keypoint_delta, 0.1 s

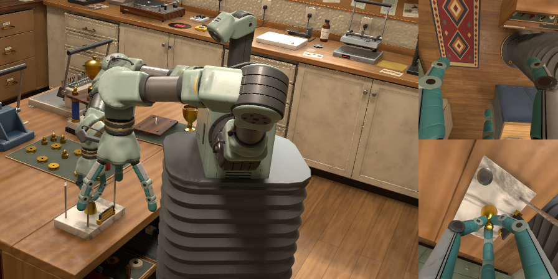R -298 931 1526, -1 100 -2, 90 0 -44, 8, tips 0 -10 146, 11 6 146, -11 7 146. L -139 604 1008, 0 100 0, -12 0 99, 142, tips 0 82 147, 71 -41 147, -71 -41 147. Base. Camera 1019, 4 41 91, 100 -9 0

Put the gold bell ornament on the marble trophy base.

R501506500506500497492500504t500510496i485492491m514492492 L500500500500500500500500500 B500500500
